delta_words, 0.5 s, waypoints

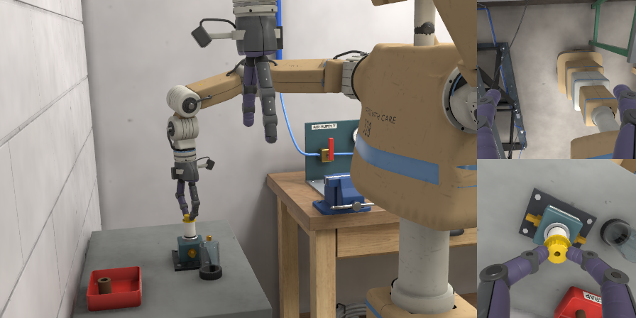R -151 464 1490, 1 100 0, 53 0 -85, 17, tips 0 -16 145, 0 17 146. L 24 123 802, 0 100 0, -18 0 98, 126, tips 0 75 146, 0 -74 147. Base. Camera 1457, -1 21 98, 100 4 0

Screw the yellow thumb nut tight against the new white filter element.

R near 2 cw 59 close 15t500531482i500454468 L right 0 tipaway 0 B500500500
